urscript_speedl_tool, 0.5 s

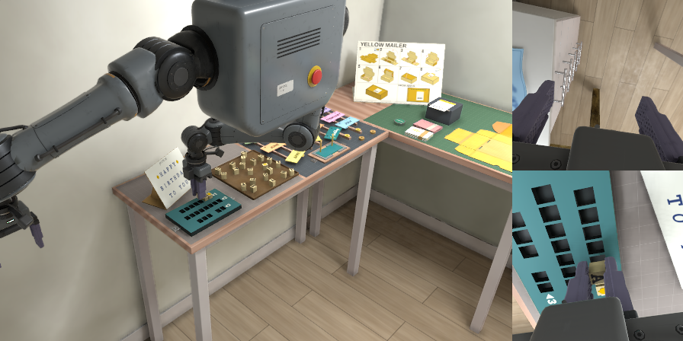R -194 923 1337, 0 100 0, -70 0 71, 18. L -586 792 895, 0 100 0, 71 0 71, 94. Base. Camera 977, 0 53 85, 100 0 0

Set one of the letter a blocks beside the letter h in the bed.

speedl(in_tool([0.000, 0.000, 0.011, 0.00, 0.00, 0.00]), a=5) # right
rq_move(255) # right
speedl(in_tool([0.000, 0.000, 0.000, 0.00, 0.00, 0.00]), a=5) # left
rq_move(0) # left
set_base([0.000, 0.000, 0.000])
